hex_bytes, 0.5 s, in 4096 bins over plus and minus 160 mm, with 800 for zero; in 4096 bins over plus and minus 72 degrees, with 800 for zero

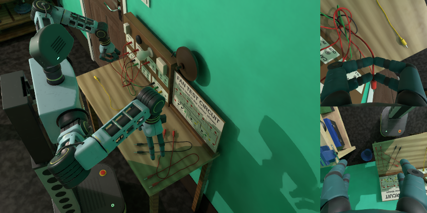R -15 945 619, 0 100 0, -37 0 93, 112, tips 19 -66 131, 19 66 131, -19 66 131, -19 -66 131. L -263 1244 1367, 13 99 2, -99 12 11, 0, tips 19 6 110, 19 -7 110, -19 -9 109, -19 9 109. Base. Camera 1382, 1 77 63, 100 -2 0

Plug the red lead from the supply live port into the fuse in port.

8008008008008008000008008008008008008008008008008008008004B389071F87E859C06FFF800800800800800800800800800800800800800800800
